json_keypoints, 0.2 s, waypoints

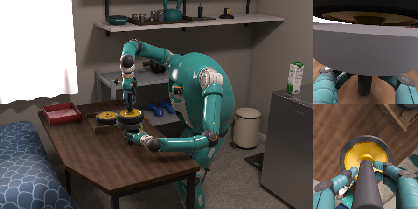R 501 125 234, -2 1 -100, -74 -68 1, 30, tips 0 -24 145, 12 23 145, -12 24 146. L 497 134 73, 11 -99 -9, -99 -11 1, 25, tips 0 22 145, 12 -20 147, -12 -21 146. Base. Camera 1175 1773 893, -43 -84 -35, -89 45 1
{"right": {"points": [503.3, 124.0, 353.9, 519.8, 142.1, 233.8, 482.8, 108.1, 234.1], "thumb": [0.0, -24.1, 144.6], "index": [11.5, 22.7, 145.2], "middle": [-11.5, 23.8, 145.5]}, "left": {"points": [484.2, 252.3, 84.3, 474.9, 131.0, 73.3, 519.8, 136.0, 72.9], "thumb": [0.0, 21.7, 144.6], "index": [11.5, -20.5, 146.7], "middle": [-11.5, -20.7, 146.1]}, "base": [0.0, 0.0, 0.000]}

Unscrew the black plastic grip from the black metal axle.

{"right": {"points": [503.2, 124.0, 352.9, 526.8, 132.2, 232.6, 475.8, 118.0, 233.3], "thumb": [0.0, -26.1, 145.6], "index": [11.5, 24.7, 146.2], "middle": [-11.5, 24.8, 146.5]}, "left": {"points": [484.3, 252.2, 83.7, 482.2, 131.7, 72.5, 512.6, 135.1, 72.2], "thumb": [0.0, -1.9, 134.5], "index": [11.5, 0.1, 139.2], "middle": [-11.5, -1.9, 139.1]}}
